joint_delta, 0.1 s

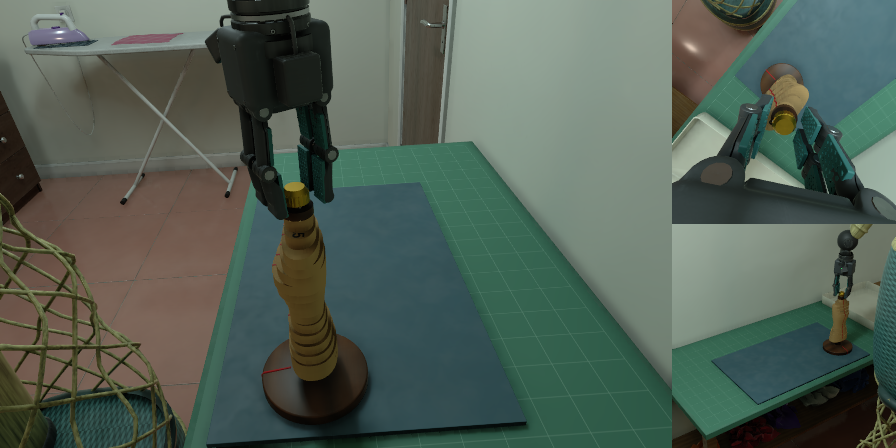R joints 138 26 15 120 122 34 111, 635 -245 297, 1 2 -100, 90 44 2, 38. Torso joints 816. Camera 653 -638 498, 5 84 -54, 99 -9 -5

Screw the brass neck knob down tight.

R484547542500434548272500
